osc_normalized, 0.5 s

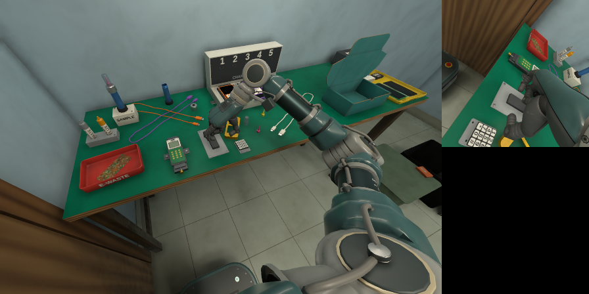R 482 -170 47, -1 1 -100, -1 100 1, 30, tips 16 16 107, 16 78 107, 7 43 74, -10 40 66, -22 39 60. Camera 125 -31 455, 60 -23 -76, -35 -94 0

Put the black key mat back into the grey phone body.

[-0.127, -0.353, -0.194, -0.006, -0.012, -0.002, 0.37, 0.000, 0.000, 0.000, 0.000, 0.000, 0.000, 0.000, 0.000, 0.000, 0.000, 0.000, 0.000, 0.000, 0.000, 0.000]
